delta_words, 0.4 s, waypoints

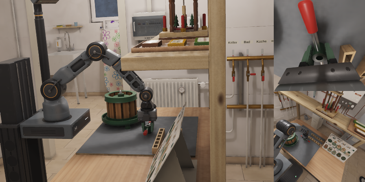R 24 623 1801, 0 100 0, 98 0 -19, 34. Base. Camera 657, -1 22 97, 100 6 0

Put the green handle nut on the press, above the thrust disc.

R left 10 up 149 away 23 ccw 10 close 10 B500500500
